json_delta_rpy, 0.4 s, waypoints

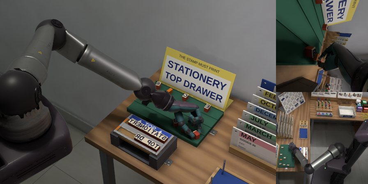R 577 -135 21, -10 -74 -67, 99 -13 0, 4, tips 15 33 124, 16 61 126, 6 43 74, -10 40 66, -21 39 59. Base. Camera -167 -778 1087, 46 59 -67, 77 -63 -3

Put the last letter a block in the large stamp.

{"arm": {"position": {"x": -1.8, "y": -1.8, "z": 11.7}, "rotation": {"roll": 11.5, "pitch": -1.4, "yaw": -5.8}, "grip": 0.00, "thumb": {"thumb_x": 1.1, "thumb_y": 14.8, "thumb_z": -4.8}, "index": {"index_x": 2.2, "index_y": -14.4, "index_z": -4.7}, "middle": {"middle_x": 0.0, "middle_y": 0.0, "middle_z": -3.0}, "ring": {"ring_x": 0.0, "ring_y": 0.0, "ring_z": -3.0}, "little": {"little_x": 0.5, "little_y": 0.0, "little_z": -3.0}}, "base": {"forward": 0.0, "left": 0.6, "turn_left": 0.0}}
